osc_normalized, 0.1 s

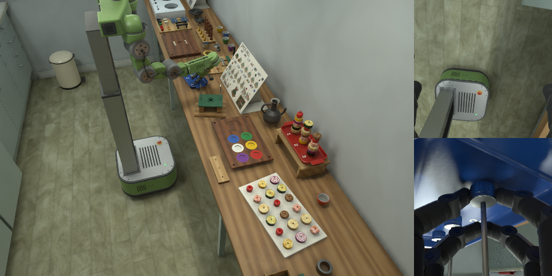R 457 46 884, -38 43 -82, -77 -64 2, 18, tips 19 -17 146, 18 17 146, -18 6 143, -18 -7 143. L 96 750 1008, 0 0 -100, 100 10 0, 126, tips 18 74 147, 18 -74 147, -18 -74 147, -18 74 147. Base. Camera 4 -1731 2141, 20 67 -71, 96 -29 0

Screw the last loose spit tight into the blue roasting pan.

[0.009, 0.003, 0.000, -0.002, -0.001, -0.253, 0.95, 0.000, 0.000, 0.000, 0.000, 0.000, 0.000, 0.000, 0.000, 0.000, 0.000, 0.000, 0.000, 0.000, 0.000, 0.000, 0.000, 0.000, 0.000, -1.00, 0.000, 0.000, 0.000, 0.000, 0.000, 0.000, 0.000, 0.000, 0.000, 0.000, 0.000, 0.000, 0.000, 0.000, 0.000]
